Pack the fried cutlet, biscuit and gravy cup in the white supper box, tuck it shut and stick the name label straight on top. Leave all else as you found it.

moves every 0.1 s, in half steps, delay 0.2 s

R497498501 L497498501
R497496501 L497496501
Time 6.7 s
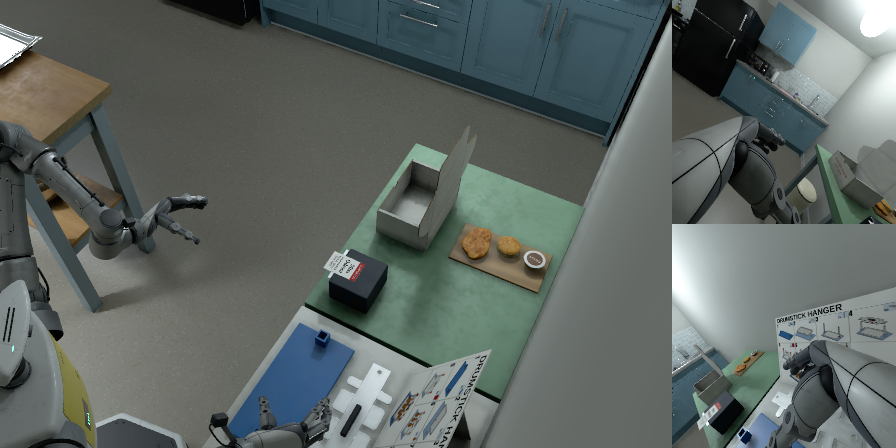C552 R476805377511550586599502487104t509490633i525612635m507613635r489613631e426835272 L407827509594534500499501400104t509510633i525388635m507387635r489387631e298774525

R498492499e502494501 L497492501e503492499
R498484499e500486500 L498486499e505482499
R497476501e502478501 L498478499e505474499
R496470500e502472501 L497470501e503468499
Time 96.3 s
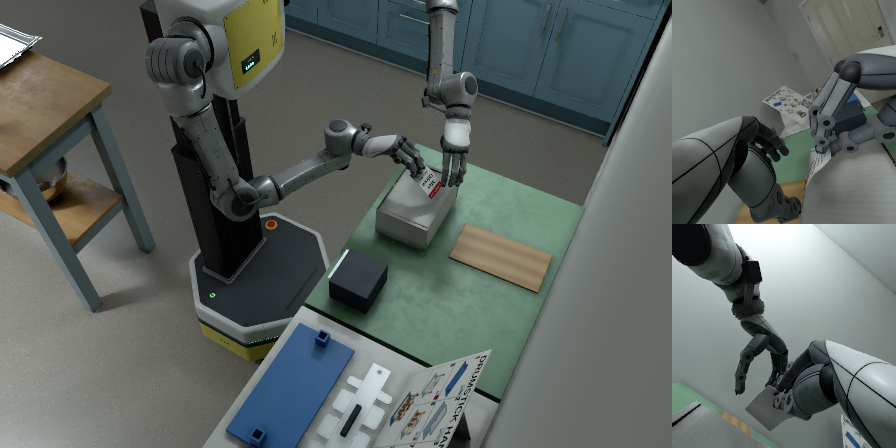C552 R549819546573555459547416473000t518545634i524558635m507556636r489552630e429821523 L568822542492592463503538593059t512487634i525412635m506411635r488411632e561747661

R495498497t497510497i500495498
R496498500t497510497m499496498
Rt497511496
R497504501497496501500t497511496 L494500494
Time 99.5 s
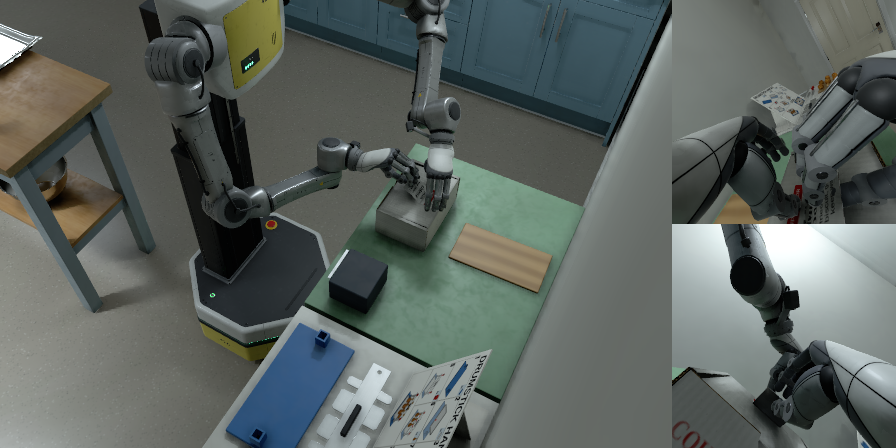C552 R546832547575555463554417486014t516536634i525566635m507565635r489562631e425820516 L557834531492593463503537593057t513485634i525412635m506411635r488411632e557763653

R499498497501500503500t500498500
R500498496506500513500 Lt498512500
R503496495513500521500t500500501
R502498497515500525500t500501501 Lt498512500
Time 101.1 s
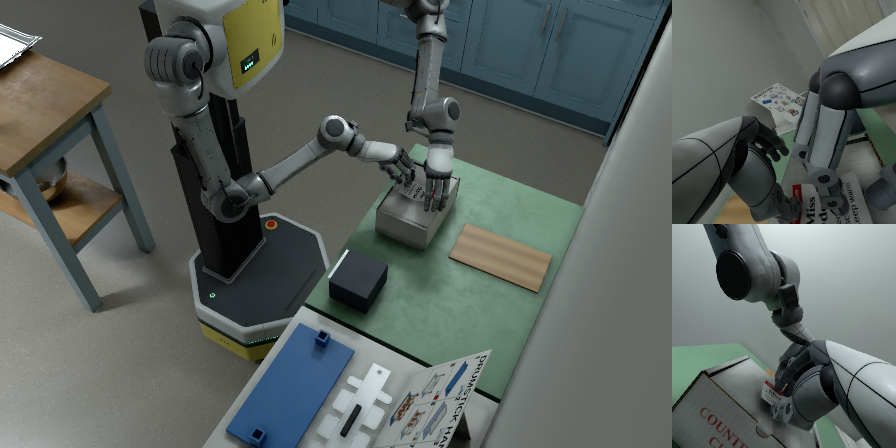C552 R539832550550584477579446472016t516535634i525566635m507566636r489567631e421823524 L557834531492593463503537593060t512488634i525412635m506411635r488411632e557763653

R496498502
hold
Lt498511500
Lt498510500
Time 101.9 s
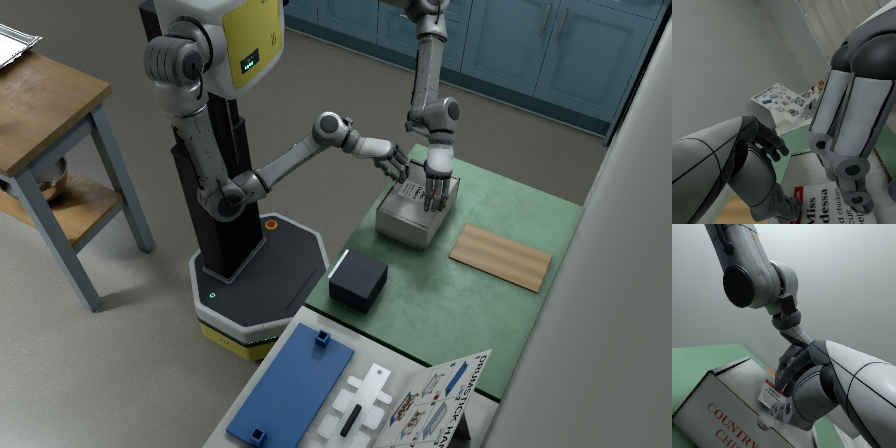C552 R537832551549584477579446472016t516535634i525566635m507566636r489567631e420823524 L557834531492593463503537593060t512488634i525412635m506411635r488411632e557763653

hold
hold
R476478486t500499500i500501500m500501500r500501500e486498480 L500508500t499508500
R454460468501500498500t499496500i500504500m500504500r500504500e467496465 L499506502
R452460444502498492500t499493500i500508500m500508500r500508500e451492449 L490506506t499507500
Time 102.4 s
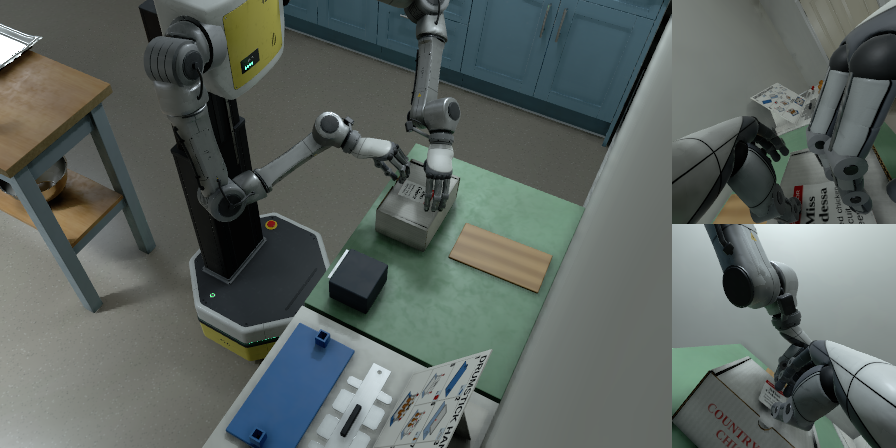C552 R537831551549584477579446472016t516535634i525567635m507566636r489567631e420823524 L557834531492593463503537593060t512488633i525412635m506411635r488411632e557763653

R458466425501498487500t498490500i500510501m500510500r500510500e444486437 L480506511
R463470416501498487500t498489500i500511501m500511500r500511500e441480431 L473506514t499506500
R463470416501498487500t498489500i500510500m500511500r500511500e440474433 L469506517
R465472417500498484500t498489500i500510500m500510500r500511500e438472436 L469506517t499505501
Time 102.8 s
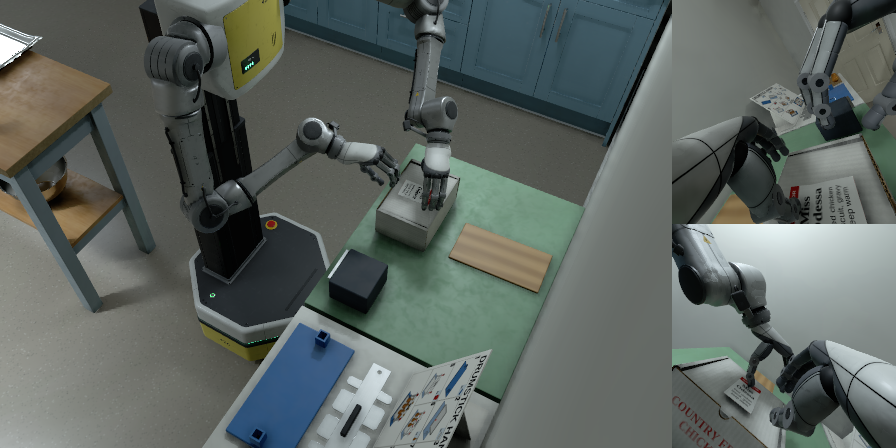C552 R527822536556580479575440473038t514524635i525578636m507578636r489578631e407820510 L554834533492593463503537593060t512488633i525412635m506411635r488411632e556765656

R467472418500498484500t498489500i500511500m500510500r500510500e438468439 L469508517t499505501
R467474421501498487500t498489500i500511500m499510500r500510500e441466447 L469508517
R473476431501498487500t498490499i500511499m499511499r500510500e448468458 L469508517
R482486459t499493499 L472506516
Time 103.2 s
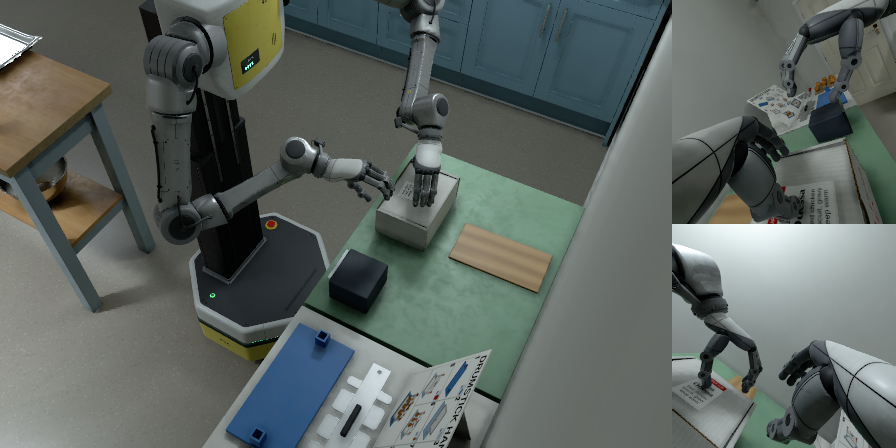C552 R521817521563575481570434473062t512512635i525590636m507590636r489590631e397816500 L549834536492593463503537593058t513486634i525412635m506411635r488411632e555768659

R494496487m500504500 L472508516
L471508518
L474508517
L481506512
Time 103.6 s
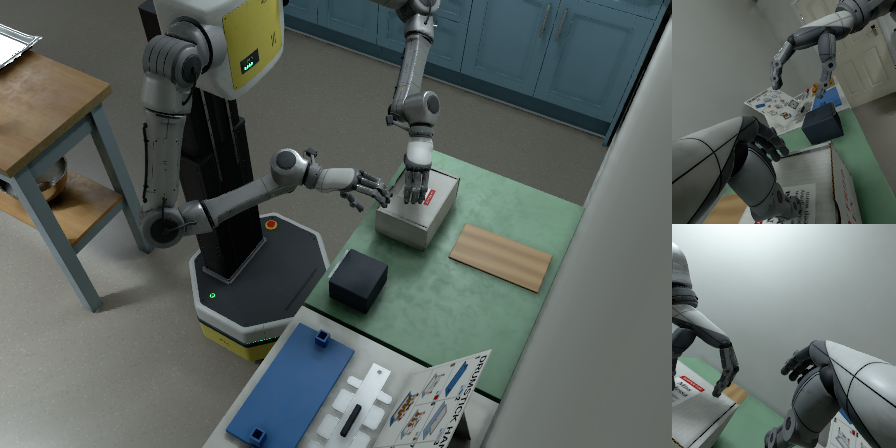C552 R518814513567572481567431474079t511504634i525599635m506599635r489599631e389811494 L544834539492593463503537593059t513486634i525412635m506411635r488411632e552771663

hold
hold
hold
L496478502
L500448507499498502500t499507500
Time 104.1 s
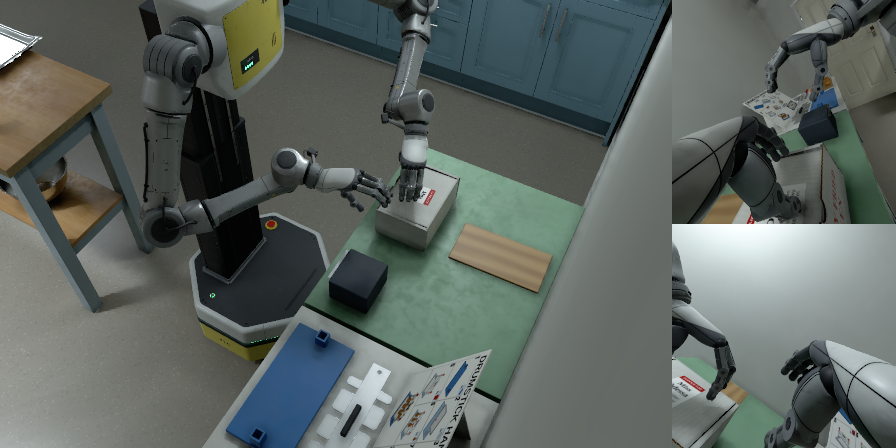C552 R518814513567572481567431474080t511503634i525599635m506599635r489599631e389811494 L541834540492593463503537593058t513486634i525412635m506411635r488411632e551773666

L517432522497494501500t500499500
L532436540498488499500t501496500
L546448557498484499500
L552458565496482500500t500497500
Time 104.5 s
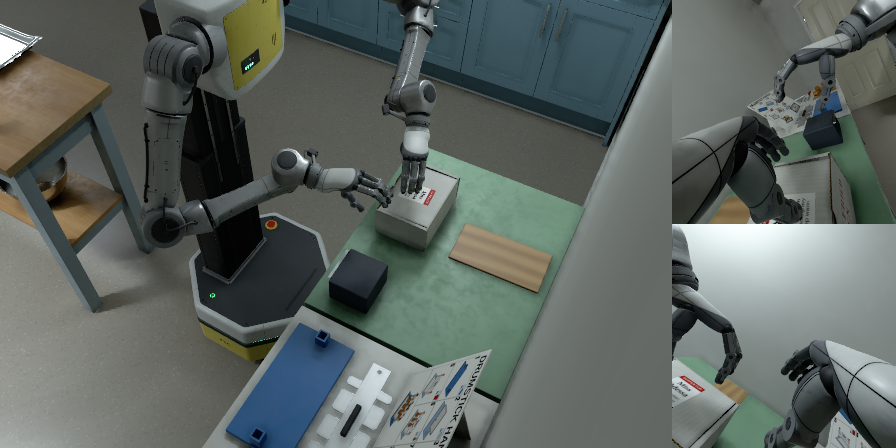C552 R519814513567572481567431474080t511503634i525599635m506599635r489599631e389811494 L543826542492592462501538593064t512492634i525412635m506411635r488411632e553767669

L555462564496482500500
L555464564497482501500
L552468558498484499500
L541472549498486499500
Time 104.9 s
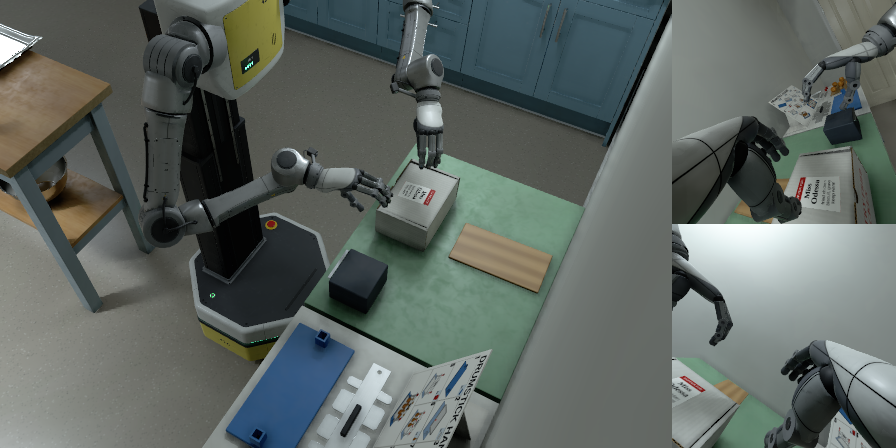C552 R519814513567572481567431474080t511503634i525599635m506599635r489599631e389811494 L554816555498592460489540591060t512487634i525412635m506411635r488411632e550761683

L522484529
L506494510
hold
hold
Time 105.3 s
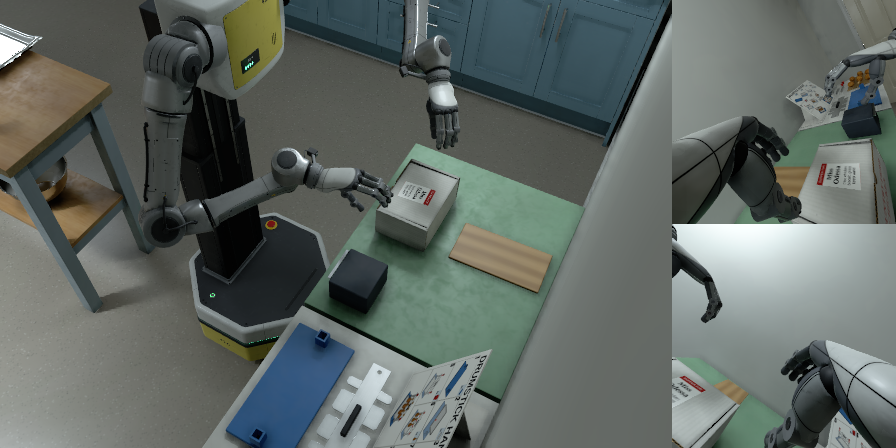C552 R519814513567572481567431474080t511503634i525599635m506599635r489599631e389811494 L563810565502591459481541589059t512487634i525412635m506411635r488411632e547756693

hold
hold
hold
hold
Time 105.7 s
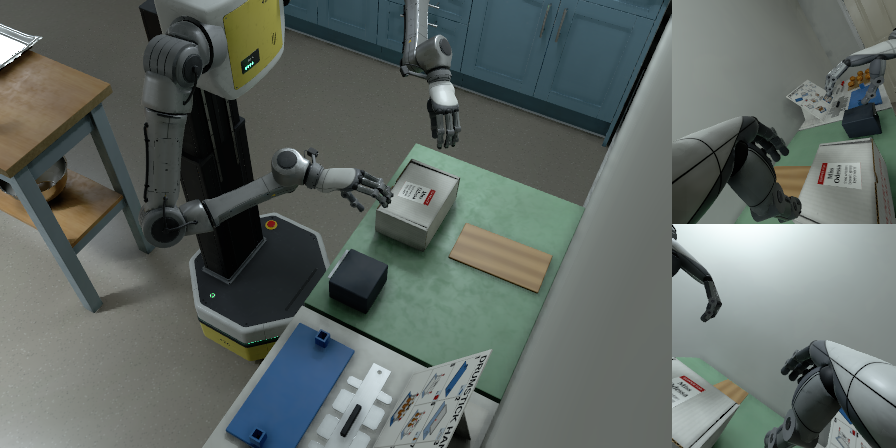C552 R519814513567572481567431474080t511503634i525599635m506599635r489599631e389811494 L563810565502591459481541589059t512487634i525412635m506411635r488411632e547756693

hold
hold
hold
hold
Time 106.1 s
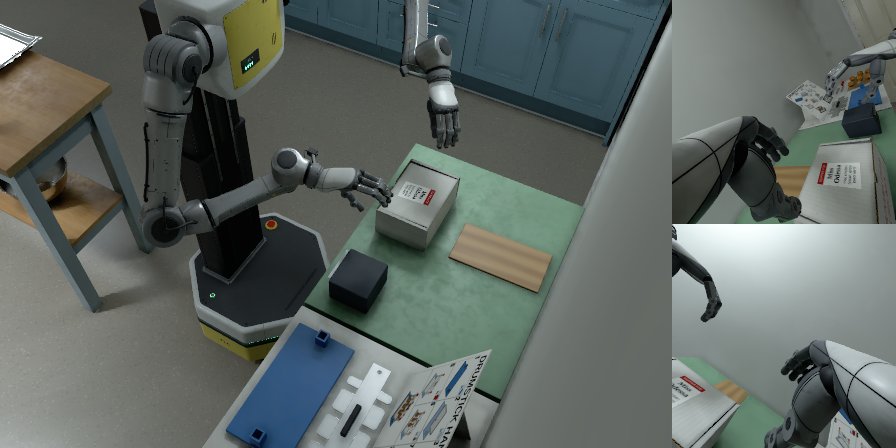C552 R519814513567572481567431474080t511503634i525599635m506599635r489599631e389811494 L563810565502591459481541589059t512487634i525412635m506411635r488411632e547756693

hold
hold
hold
hold
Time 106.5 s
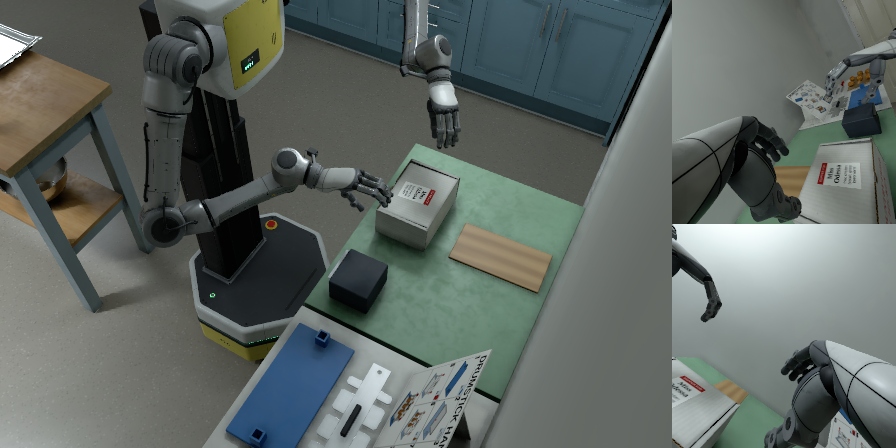C552 R519814513567572481567431474080t511503634i525599635m506599635r489599631e389811494 L563810565502591459481541589059t512487634i525412635m506411635r488411632e547756693

done
